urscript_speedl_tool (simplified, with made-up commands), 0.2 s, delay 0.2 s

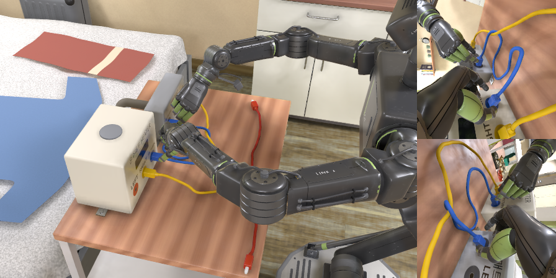R -84 892 1105, -51 85 13, -25 0 -97, 22, tips 15 21 124, 15 72 125, 6 43 74, -10 40 66, -21 39 60. L -123 891 947, -56 81 16, -26 1 -97, 22, tips 15 -21 124, 16 -73 125, 7 -43 74, -10 -40 66, -22 -39 59. Base. Camera 1809, 0 66 75, 100 0 0

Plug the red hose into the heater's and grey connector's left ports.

right: speedl(in_tool([-0.052, 0.000, -0.089, 0.00, 0.00, 0.00]), a=5)
right: rq_move(197)
right: set_thumb([0.000, 0.000, 0.000])
right: set_index([0.000, 0.000, 0.000])
right: set_middle([0.000, 0.000, 0.000])
right: set_ring([0.000, 0.000, 0.000])
right: set_little([0.000, 0.000, 0.000])
left: speedl(in_tool([-0.061, 0.001, -0.084, 0.00, 0.00, 0.00]), a=5)
left: rq_move(197)
left: set_thumb([0.000, 0.000, 0.000])
left: set_index([0.000, 0.000, 0.000])
left: set_middle([0.000, 0.000, 0.000])
left: set_ring([0.000, 0.000, 0.000])
left: set_little([0.000, 0.000, 0.000])
set_base([0.000, 0.000, 0.00])
